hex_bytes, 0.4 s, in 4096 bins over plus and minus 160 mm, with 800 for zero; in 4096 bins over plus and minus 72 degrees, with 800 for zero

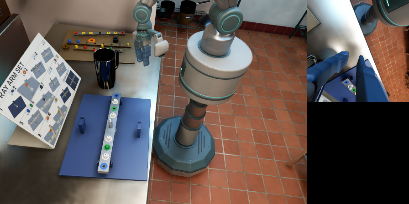R 32 728 864, 12 98 -14, 67 -19 -72, 26. Base. Camera 1777, 7 76 64, 100 -10 0

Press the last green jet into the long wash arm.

9A53D278D7FC7E48A8B6E800800800
